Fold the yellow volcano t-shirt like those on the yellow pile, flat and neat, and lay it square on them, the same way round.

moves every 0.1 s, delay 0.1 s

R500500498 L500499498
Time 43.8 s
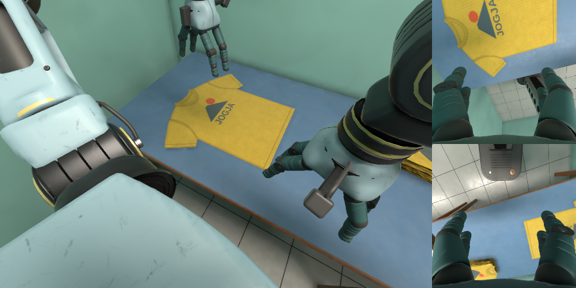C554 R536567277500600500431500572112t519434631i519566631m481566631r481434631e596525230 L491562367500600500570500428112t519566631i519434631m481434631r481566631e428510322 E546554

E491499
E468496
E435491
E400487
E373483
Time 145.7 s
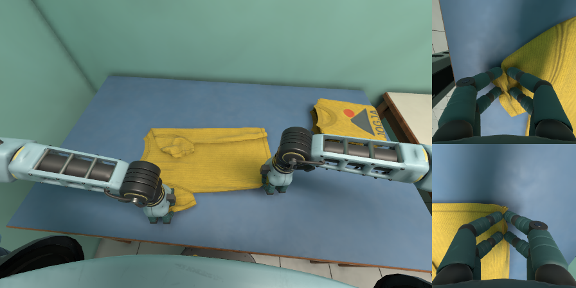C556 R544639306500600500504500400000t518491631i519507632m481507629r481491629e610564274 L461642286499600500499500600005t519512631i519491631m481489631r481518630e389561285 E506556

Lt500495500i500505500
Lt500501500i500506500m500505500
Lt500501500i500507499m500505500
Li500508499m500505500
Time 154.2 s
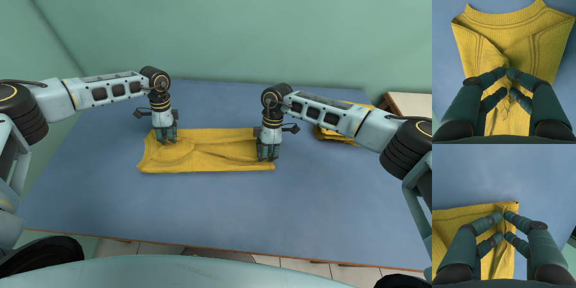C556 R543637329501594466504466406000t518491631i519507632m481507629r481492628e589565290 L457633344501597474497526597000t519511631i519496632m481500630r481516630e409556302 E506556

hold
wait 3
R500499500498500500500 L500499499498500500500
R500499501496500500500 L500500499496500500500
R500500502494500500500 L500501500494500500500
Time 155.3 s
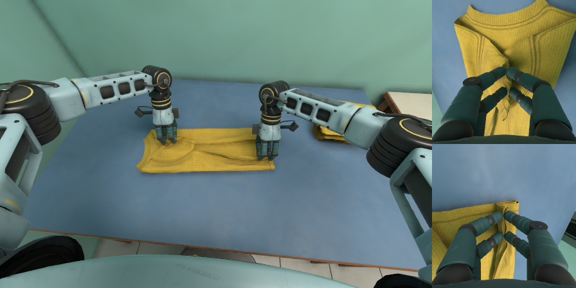C556 R543637330502591458503458410000t518491630i519507632m481507629r481492628e584566292 L457634345501593464497536593000t519511631i519496632m481499630r481516630e413558304 E506556

R500500503492499500500 L501502500490500500500
R500500502493499500500 L501501500492500500500
R500499501494500500500 L501500499494500499500t500469479
L500500499496500500500
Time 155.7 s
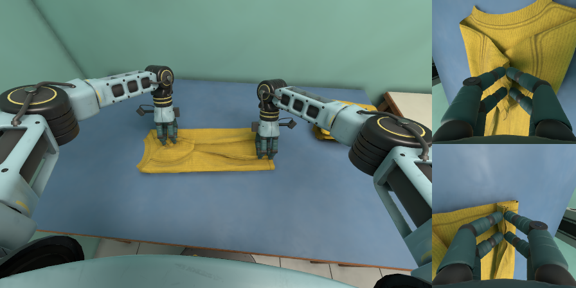C556 R543637332502586448504448414000t518491630i519507632m481507629r481492628e575567294 L457635345502588453497547588000t519510631i519496632m481499630r481516630e421561306 E506556

L500500498498500500500
hold
hold
hold
L500499499
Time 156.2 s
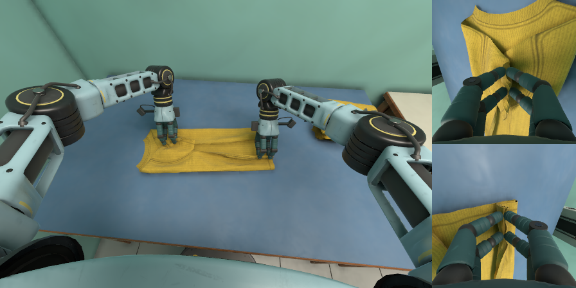C556 R542637332502585447503447415000t518491630i519507632m481507629r481492628e574568295 L457635345502588452497548588000t519510631i519496632m481499630r481516630e422561306 E506556

hold
R501500498
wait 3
R501499499
hold
hold
L500499499
R500499499t500523486i500464471m500471479r500528481 L500499500t500476486i500536470m500529474r500466479
R500499500t500502496i500490491m500495495r500505496 L500499501t500497496i500508491m500503493r500488494
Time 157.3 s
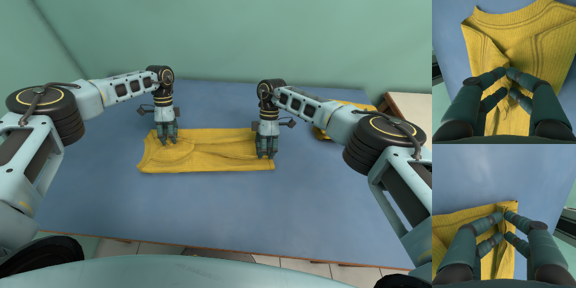C556 R543637332502585447503447415000t518491630i519507632m481507629r481492628e574568295 L457635345502588452497548588000t519510631i519495632m481499630r481516630e423561307 E506556

R500499501t500482501i500517499m500518502r500483503 L500498501t500516501i500480499m500476501r500510501
R500498501t500477501i500524499m500524502r500477503 L500497502t500521501i500474499m500470501r500516502
R500497501t500477502i500527501m500526503r500475503 Lt500522502i500471501m500468502r500521503
R500496501t500490500i500515500m500514501r500486501 L500496502t500510500i500484500m500484500r500512501
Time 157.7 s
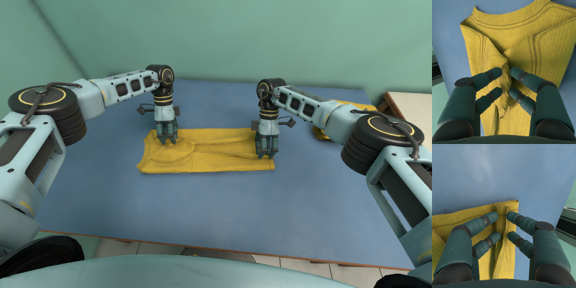C556 R543637332502585447503447415031t518474631i519522631m481523630r481477631e573567295 L457634346502588452497548588030t519526631i519479631m481478631r481524630e424561307 E506556

R500495501t500498500i500505500m500504500r500495500 L500495501t500502500i500494500m500495500r500504500
R500494501 L500494501m500501500
R500493501t500504499i500493499m500494499r500507499 L500493500i500501500
R501491501504500500500t500509498i500485497m500485497r500515497 L500492499504500500500
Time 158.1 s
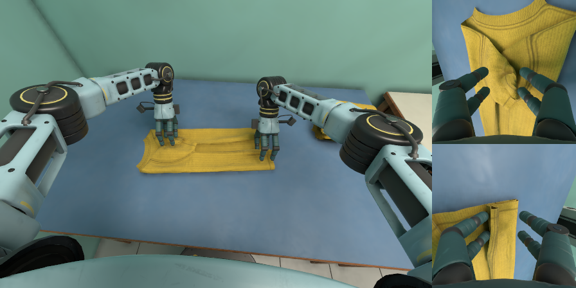C556 R543636333502585447503447415046t518469631i519531631m481531631r481469631e572567295 L457633347502588452497548588046t519531631i519468631m481469631r481531631e424561307 E506556

R501489500509500500500t500500501i500501500m500500501r500500501 L500489498507500500500
R501486499512500500500t500497501i500505501m500504501r500496501 L500486497510500500500
R500483498513500500500 L500483497510500501500
R500482499513500501500 L501482496510500501500
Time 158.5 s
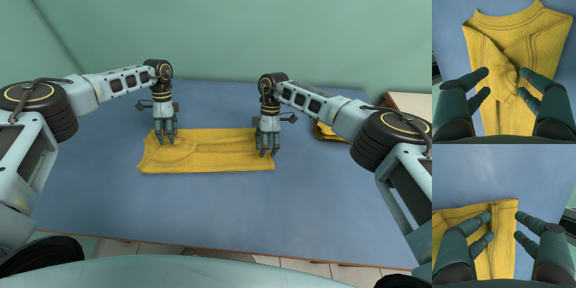C556 R543632334502589455504455411041t518471631i519528631m481528631r481472631e580564294 L457630347502591459497541591045t519531631i519469631m481469631r481531631e417557305 E506556

R500481499512500501500r500498500 L501481497510500500500
R501482499510500501500 L501482496509500500500
R501482499509500501500 L500483496507500500500
R500485498507500500500 L500485496506500500500
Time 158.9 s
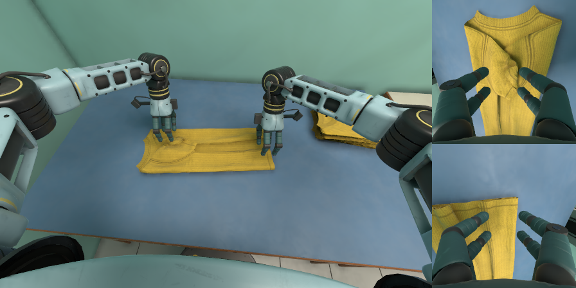C556 R543626334501595468504468406045t518469631i519530631m481530631r481470631e588560292 L457624346501595469497531595045t519531631i519469631m481469631r481531631e411553303 E506556

R500488499506500500500 L500487497505500500500
R500492499504500500500
L500495499
hold
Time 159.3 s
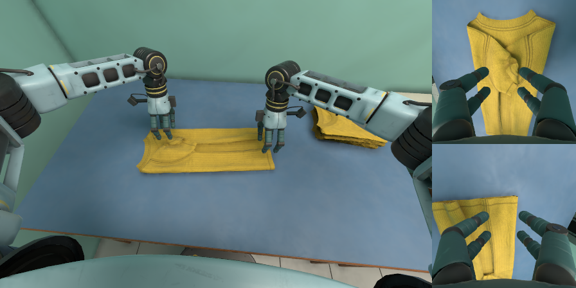C556 R543623335501597474504474404045t518469631i519530631m481530631r481470631e591558291 L457620346501597474497526597045t519531631i519469631m481469631r481531631e408551302 E506556

hold
hold
B503503503
B511512512
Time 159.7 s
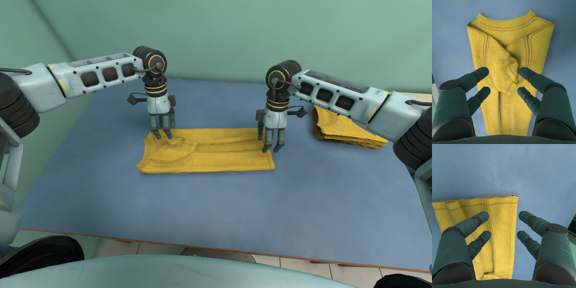C556 R542623335501597474504474403045t518469631i519530631m481530631r481470631e590558291 L457620346501597474497526597045t519531631i519469631m481469631r481531631e408551302 E506556

B522525525
B530535535
B533539539
B531536536
